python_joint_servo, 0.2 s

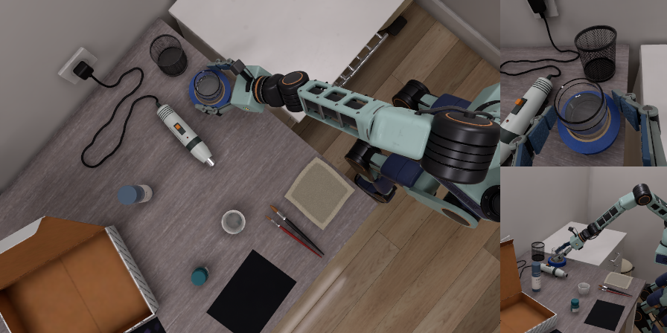R joints -58 51 -34 101 149 19 56, 650 366 56, 70 34 -64, 43 -90 -1, 100. Torso joints 249. Camera 408 487 1047, 2 -3 -100, -76 -65 1
arm.servo_j([-1.012, 0.891, -0.598, 1.755, 2.607, 0.339, 0.973])
arm.gripper.move(0.100)
torso.move(0.249)

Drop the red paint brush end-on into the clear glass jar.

arm.servo_j([-1.021, 0.872, -0.600, 1.771, 2.603, 0.321, 0.976])
